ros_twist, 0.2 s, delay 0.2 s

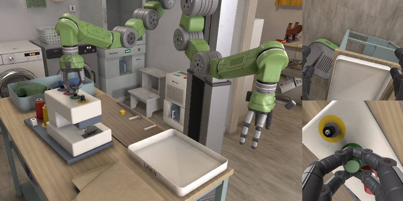R 584 119 1041, 0 0 -100, 98 -18 0, 0, tips 20 -3 146, 18 3 146, -18 4 146, -18 -3 146. L 47 587 997, 0 0 -100, 84 55 0, 126, tips 18 74 147, 18 -74 147, -18 -74 147, -18 74 147. Base. Camera 619 1169 1422, -31 -87 -39, -94 33 1

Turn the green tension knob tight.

right_twist: {linear: {x: -0.004, y: -0.002, z: 0.008}, angular: {x: 0.01, y: 0.00, z: 0.37}}
right_gripper: {position: 0.035}
right_thumb: {thumb_x: -0.001, thumb_y: -0.030, thumb_z: 0.001}
right_index: {index_x: 0.000, index_y: 0.036, index_z: 0.000}
right_middle: {middle_x: 0.000, middle_y: 0.033, middle_z: 0.000}
right_ring: {ring_x: 0.000, ring_y: -0.041, ring_z: -0.001}
left_twist: {linear: {x: -0.002, y: -0.001, z: 0.000}, angular: {x: 0.00, y: 0.00, z: 0.00}}
left_gripper: {position: 0.126}
left_thumb: {thumb_x: 0.000, thumb_y: 0.000, thumb_z: 0.000}
left_index: {index_x: 0.000, index_y: 0.000, index_z: 0.000}
left_middle: {middle_x: 0.000, middle_y: 0.000, middle_z: 0.000}
left_ring: {ring_x: 0.000, ring_y: 0.000, ring_z: 0.000}
cmd_vel: {linear: {x: 0.000, y: 0.000}, angular: {z: 0.00}}
